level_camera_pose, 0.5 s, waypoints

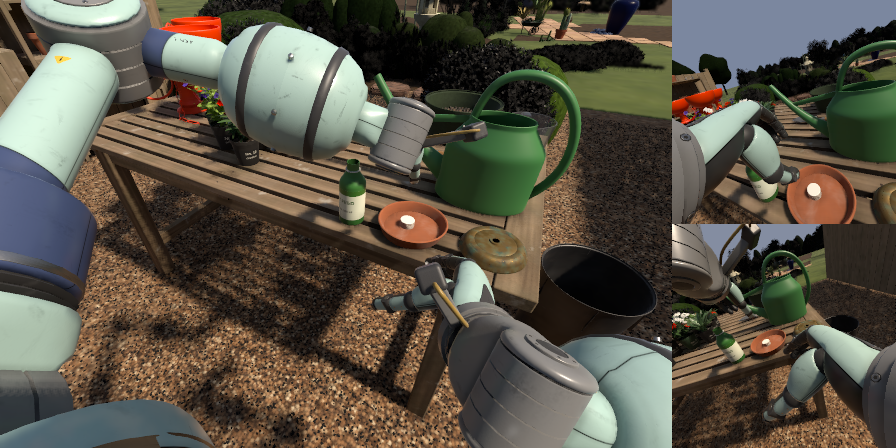R 96 314 267, -47 64 60, 79 0 61, 90, tips 15 -6 124, 21 99 126, 4 99 125, -13 99 122. L 127 255 491, 31 86 41, 15 38 -91, 50, tips 15 -14 124, 21 -79 125, 4 -79 125, -12 -80 122. Camera 1200, 0 62 78, 100 1 0
R524578317453564560579500561090t500500500i500500500m500500500r500500500 L532564373531586541515538409050t500500500i500500500m500500500r500500500

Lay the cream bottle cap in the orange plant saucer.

R524579317453563561579500561090 L531562371533584543516540410050
